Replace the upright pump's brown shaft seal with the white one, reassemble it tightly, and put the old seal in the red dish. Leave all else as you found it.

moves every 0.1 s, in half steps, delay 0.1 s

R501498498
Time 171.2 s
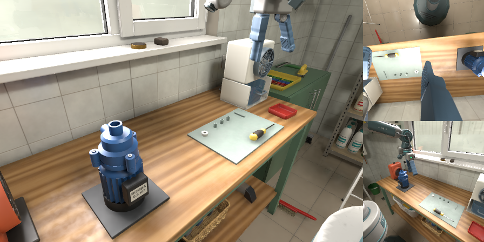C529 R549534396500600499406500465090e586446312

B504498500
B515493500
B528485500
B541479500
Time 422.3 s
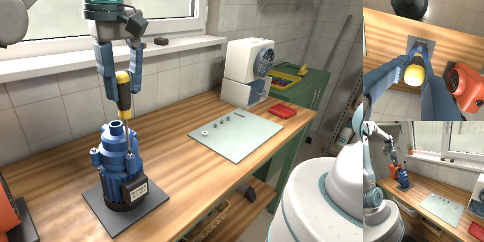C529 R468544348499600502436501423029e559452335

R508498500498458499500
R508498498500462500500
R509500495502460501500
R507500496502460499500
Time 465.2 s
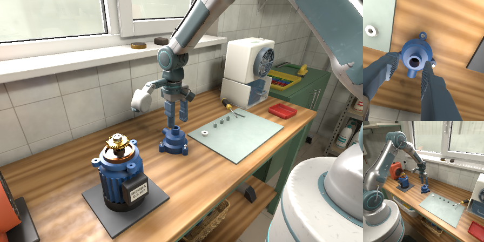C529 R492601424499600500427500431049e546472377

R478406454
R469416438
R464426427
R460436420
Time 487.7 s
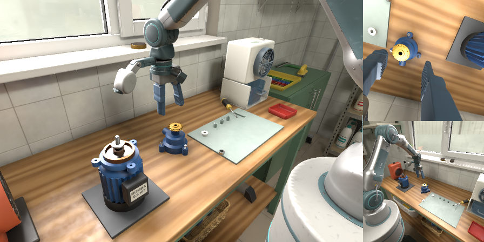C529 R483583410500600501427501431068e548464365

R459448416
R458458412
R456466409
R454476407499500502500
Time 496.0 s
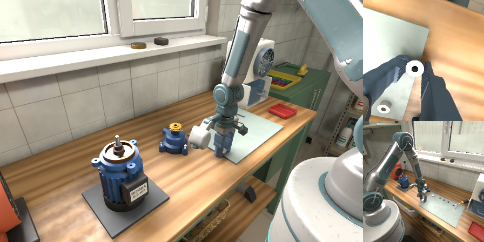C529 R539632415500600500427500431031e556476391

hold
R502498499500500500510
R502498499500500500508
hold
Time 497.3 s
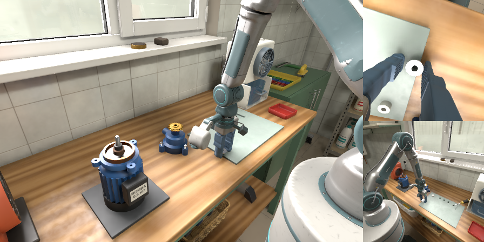C529 R539631415500600500427500431039e556476391

R498462494497500503500
R496440493493498506500
R491416490491500511500
R483400486489500512500
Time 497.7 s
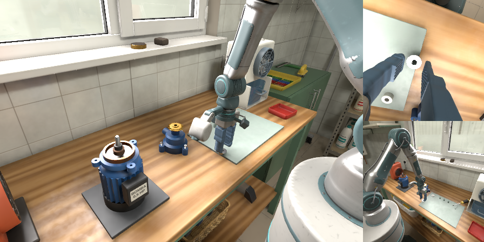C529 R537620414496600497428495431039e562468384

R472394477490500509500
R460396470492500507500
R447404463
R439410457
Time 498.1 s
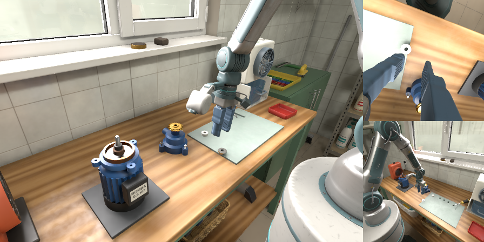C529 R529599408491599491428487432039e569457370

R431418451
R426424449
R422432446
R418442443
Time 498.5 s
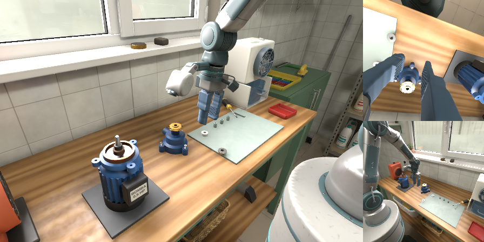C529 R516585399491599492428488432039e570453360

R414450440
R409458439
R407464438
R406472436
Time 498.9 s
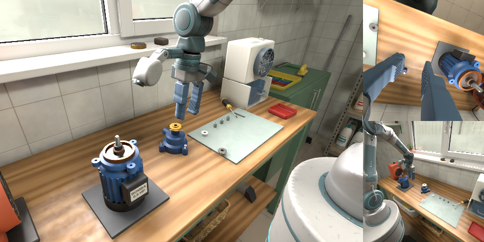C529 R495575386492599491428488432039e565452351

R405480434
R405488434
R405494434
R405498434
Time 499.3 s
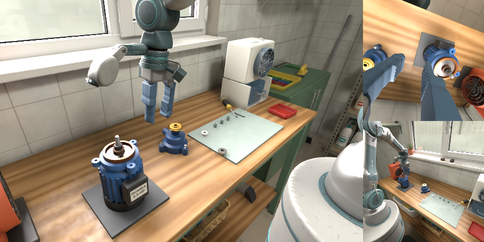C529 R475572372492599491428488432039e555455348

R414498440
R425498449
R447498463
R468500476
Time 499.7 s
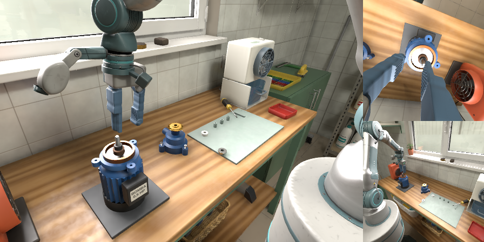C529 R461572362492599491428488432039e547459346

R486498489
R496498495
hold
R504498499501500502500
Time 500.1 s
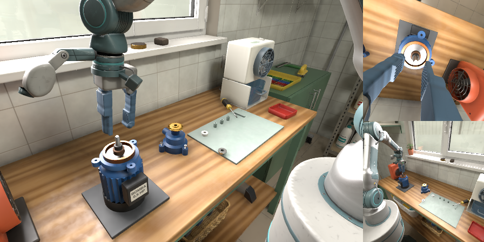C529 R457572360491599491428487432039e544461345

hold
hold
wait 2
R502504499500500500489
R502512499
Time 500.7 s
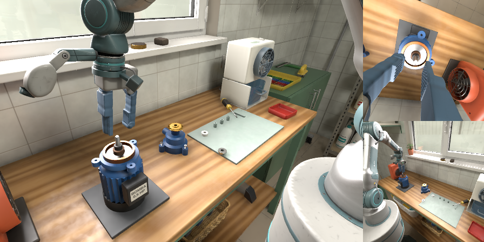C529 R457572361491599491428487432039e544461345

R502526501
R502538501
R504544501
R504544501
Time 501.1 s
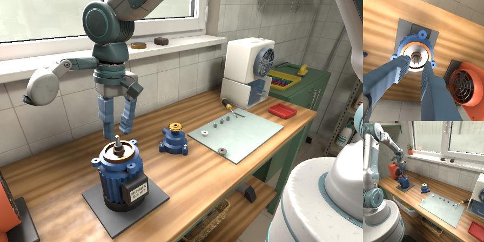C529 R457579361491599491428487432028e541463346

R504534499
R504524499
R504512499
hold
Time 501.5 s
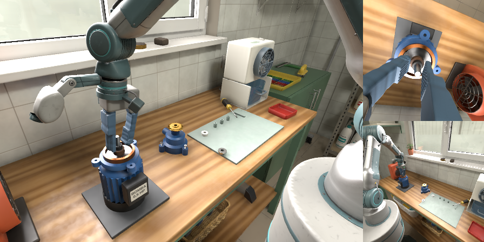C529 R457585361491599491428487432028e539465347

R504500499
hold
hold
R502500499500500500472
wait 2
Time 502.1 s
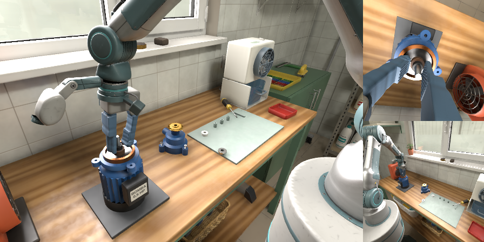C529 R458586361491599491428487432028e538465347

hold
hold
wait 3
R501496498
R501492498
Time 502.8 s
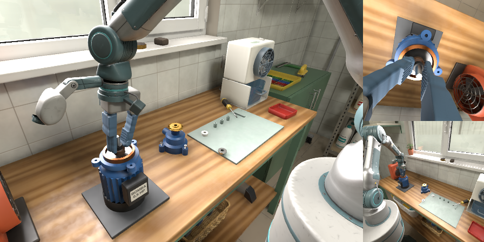C529 R458586361491599491428487432020e538465347

R501478498
R501464498502500499500
R504448499
R504442501504500499500
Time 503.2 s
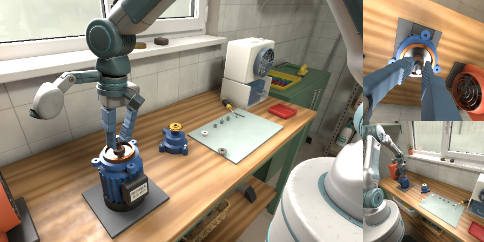C529 R458582361492599492428488432020e540464346

R515442510
R530452523501500498500
R547470540
R562484555
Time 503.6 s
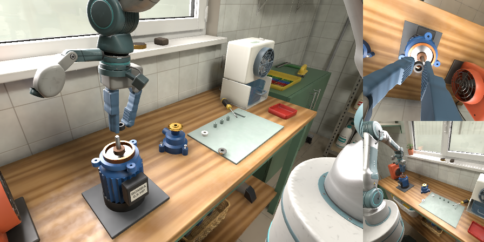C529 R461571365492599493428489431020e546460346

R576494565
R583500569
R585506571
R584508573
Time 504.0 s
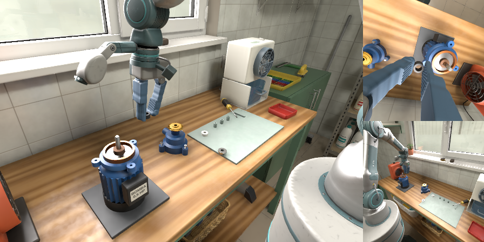C529 R479571380492599492428489432020e557455351

R584514573
R584518571
R581526570
R581532570
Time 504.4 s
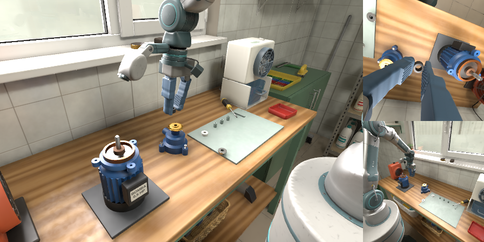C529 R494575394492599492428489432020e562454355

R579538569501500498500
R578542567
R575550563
R570556561
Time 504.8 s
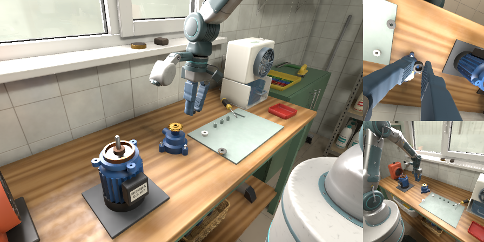C529 R509583408492599492428489432020e565455362

R567566557
R562570555
R558576550
R553582545
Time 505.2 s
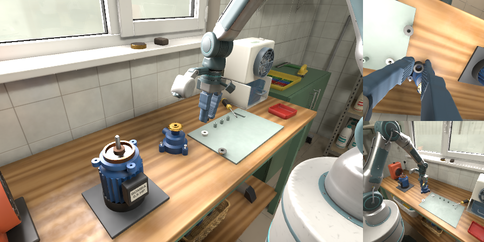C529 R522597420492599492428489432020e566460374

R545590539
R537594533
R528588523
R519576513
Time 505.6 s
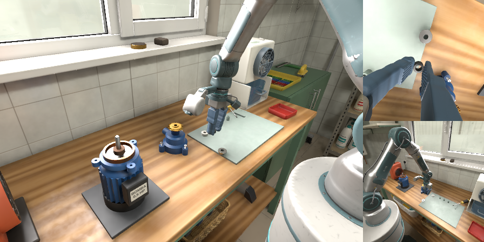C529 R532619428493599492428489432020e563472391

R508556506
R504536501
R502514499
R502502499
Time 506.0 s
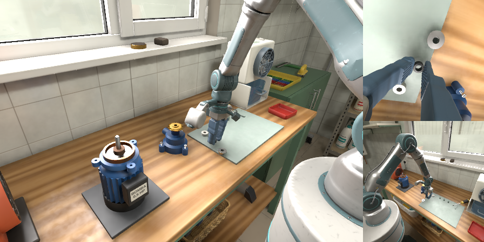C529 R533628429493599493428490432020e561478396

hold
hold
R503502497
R503508495
R503510495
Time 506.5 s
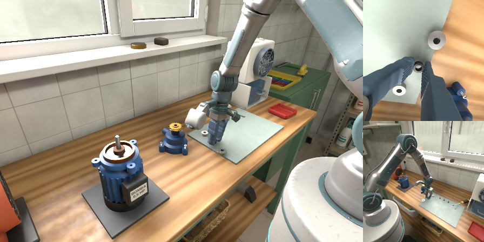C529 R533628429493599493428490432020e561478396

R503510495
R503508497
R501504498
R502500499
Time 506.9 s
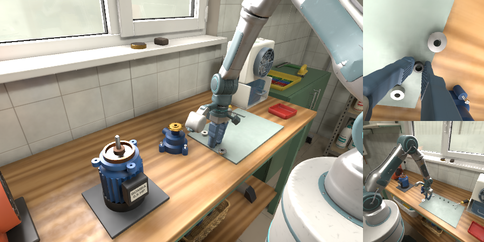C529 R533630429493599493428490432020e560480397

hold
hold
R502498499
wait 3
R501498498500500500510
R501498498500500500506
hold
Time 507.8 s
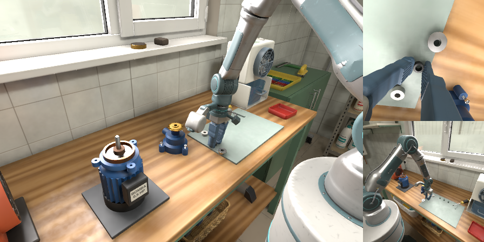C529 R533630429493599493428490432023e560480397

hold
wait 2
R501494498500500500508
R499486498
R499464498502500499500
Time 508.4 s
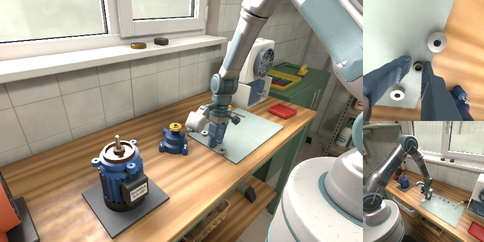C529 R533630429493599493428490432026e560480397

R499444496
R493420490503500497500
R487406485503500497500
R477400478503500497500
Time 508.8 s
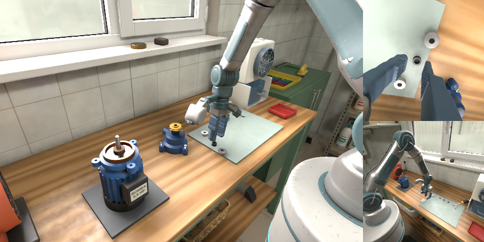C529 R532617428494600495428492431034e563469387

R470402469501500498500
R458408458
R450416452
R442424446
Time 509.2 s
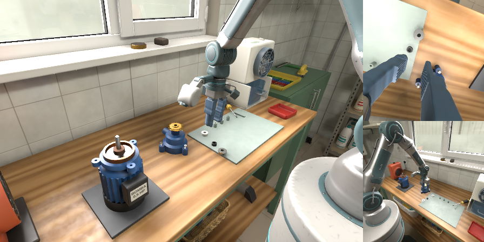C529 R526600422495600496427494432034e565461376

R437428441
R434436438
R431442435
R428450434
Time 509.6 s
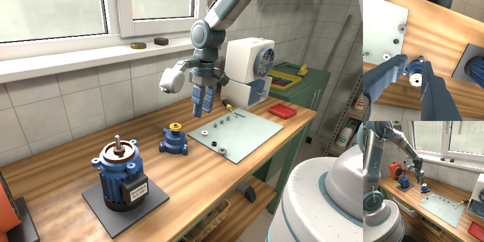C529 R513585410496600496427494431034e566455364

R425458430
R425464428
R422468427
R420474428
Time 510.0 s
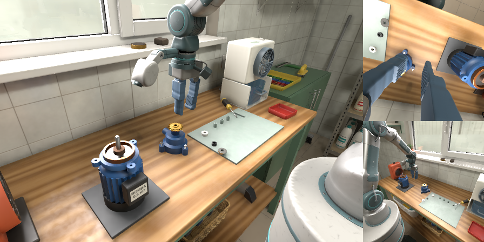C529 R495576395496600496427495431034e561454354

R422480425
R422488425
R419492424
R419498424
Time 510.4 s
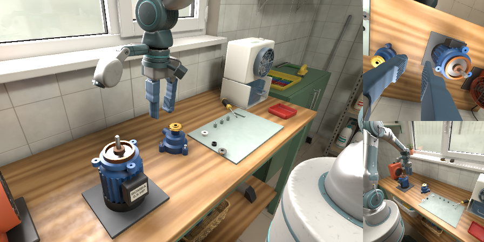C529 R478572379496600496427495431034e553456349

R420498426
R428498434
R439498443
R457498459
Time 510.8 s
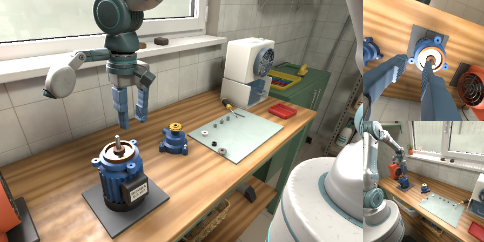C529 R462572365497600496427495431034e544461345

R473498472
R490496486
hold
hold
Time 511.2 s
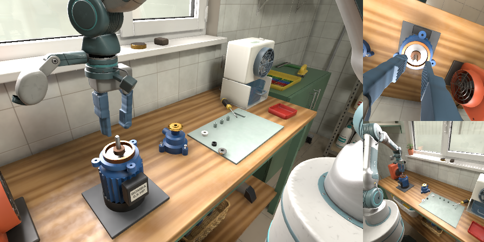C529 R457572360496600496428495431034e542462344

hold
hold
R502506499
R502516501
